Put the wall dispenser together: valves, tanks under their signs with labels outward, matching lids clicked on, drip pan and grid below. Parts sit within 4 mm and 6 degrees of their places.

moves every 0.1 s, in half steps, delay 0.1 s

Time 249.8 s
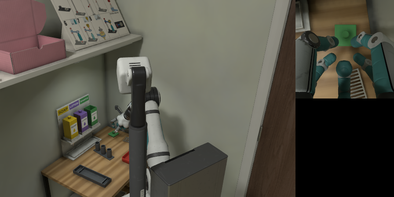C526 R455738629455582536588547504035t500469646i529490646m515520647r512483593l477492647e502632523

R485506511
R470516526
R460526532
R462530533
R472534523
R485534513
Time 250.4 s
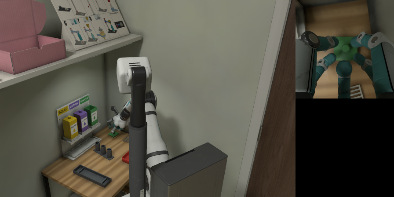C526 R447745637456582536589546504035t500469646i529490646m515520647r512483593l477492647e497642530

R495520505
hold
hold
Rm494493500l508503500
R500498498
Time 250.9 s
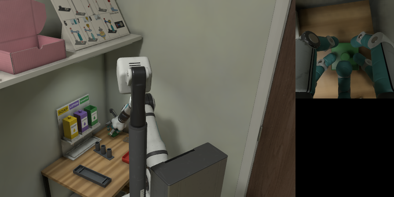C526 R445749638455582536588547503035t500469646i529490646m515519647r512483593l477492647e497644532

Rm495493499l508503500
Rm497496499
Rl504502499
Rm497496499l506502498
Rm495495498l507503497
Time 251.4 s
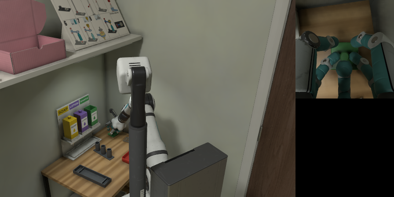C526 R445749638455582536588547504029t500469646i529490646m510513647r512483593l484495647e497644531

Rm494494497l508504497
Rm492493495l509505496
Rm491493494l509506495
Rm490492493l510507493
hold
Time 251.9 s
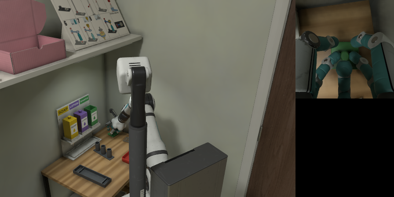C526 R445749638455582536588547504028t500469646i529490646m510512648r512483593l486495648e497644531

R502494498
R502472498
R501448496
R502424482500498500500
R505410466
